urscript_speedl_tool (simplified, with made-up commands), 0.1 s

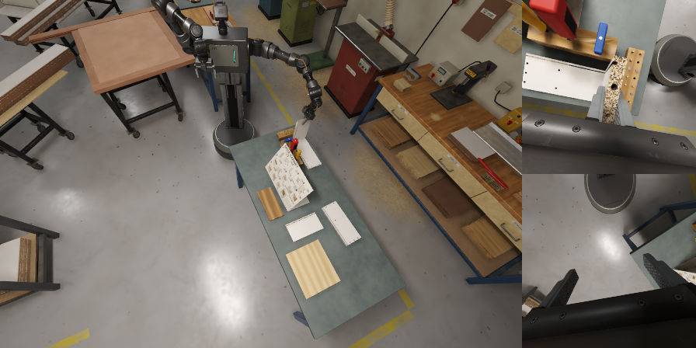R -345 1035 1340, 0 100 0, 100 0 0, 110. L 383 1329 1199, -32 94 -14, -39 0 92, 16. Base. Camera 1575, 3 88 48, 100 -4 0

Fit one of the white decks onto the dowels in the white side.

right: speedl(in_tool([0.000, 0.000, 0.000, 0.00, 0.00, 0.00]), a=5)
right: rq_move(0)
left: speedl(in_tool([-0.008, 0.002, 0.024, 0.00, 0.00, 0.00]), a=5)
left: rq_move(255)
set_base([0.000, 0.000, 0.00])
